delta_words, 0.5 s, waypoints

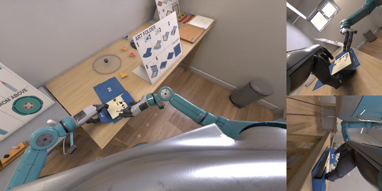R -92 489 209, -75 59 30, -53 -25 -81, 50, tips 9 3 124, 15 91 125, 6 44 74. L -203 474 178, 32 87 38, -58 50 -65, 38, tips 15 -10 114, 15 -82 114, 6 -44 75. Base. Camera 527, 0 86 51, 100 0 0

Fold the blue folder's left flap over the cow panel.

R right 1 down 13 tipnear 3 open 6t532493498i500500500m500500500 L right 32 up 11 away 25 tipright 1 close 1t500499500i500500500m500499500 B500500500
